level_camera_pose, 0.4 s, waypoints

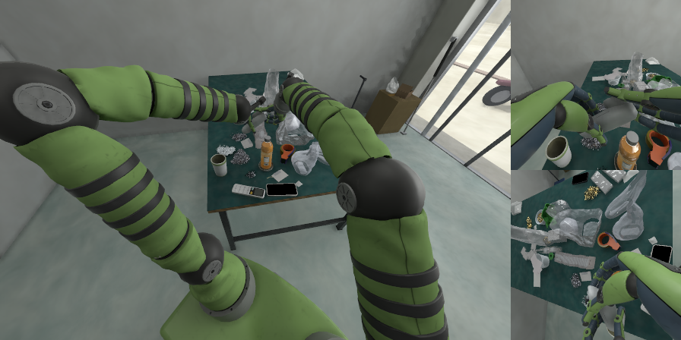R 23 383 679, -71 40 58, 62 75 23, 48, tips 15 9 146, 23 71 145, 6 72 144. L -17 431 641, 34 88 33, 52 12 -85, 30, tips 15 -23 148, 23 -67 144, 6 -69 145. Camera 742, 0 74 67, 100 0 0
R506596420429540558562575523048t500500500i500500500m500500500 L496608410534588533552512415030t500500500i500500500m500500500

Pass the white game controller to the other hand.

R506596420429540558561576523029t502530501i498482494m500491496 L496608410534588533551512415015t499480498i498520492m501513494
